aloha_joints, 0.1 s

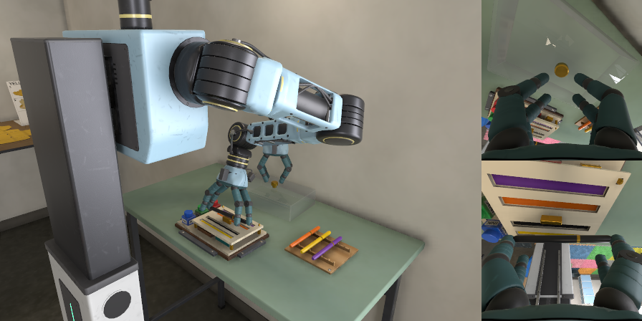R joints 69 22 -106 107 -92 77 -9, 244 -32 90, -40 -4 -91, 8 -100 1, 112, tips 19 -74 127, 19 76 126, -19 63 131, -19 -63 131. L joints 74 6 -97 57 -93 74 -5, 517 12 101, -8 -5 -100, 55 -84 0, 36, tips 19 26 131, 19 -26 131, -19 -25 131, -19 25 131. Torso joints 781. Base. Camera -318 -652 557, 67 66 -35, 70 -71 0
[1.293, 0.112, -1.697, 0.997, -1.627, 1.298, -0.091, 0.32, 0.019, 0.026, 0.131, 0.019, -0.026, 0.131, -0.019, -0.025, 0.131, -0.019, 0.025, 0.131, 1.203, 0.384, -1.852, 1.872, -1.614, 1.344, -0.156, 1.00, 0.019, -0.074, 0.127, 0.019, 0.076, 0.126, -0.019, 0.063, 0.131, -0.019, -0.063, 0.131, 0.781, 0.000, 0.000, 0.000]

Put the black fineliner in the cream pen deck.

[1.293, 0.113, -1.697, 0.998, -1.627, 1.298, -0.090, 0.32, 0.019, 0.026, 0.131, 0.019, -0.026, 0.131, -0.019, -0.025, 0.131, -0.019, 0.025, 0.131, 1.151, 0.348, -1.861, 1.837, -1.657, 1.281, -0.059, 1.00, 0.019, -0.067, 0.130, 0.019, 0.062, 0.131, -0.019, 0.061, 0.132, -0.019, -0.061, 0.132, 0.781, 0.000, 0.000, 0.000]
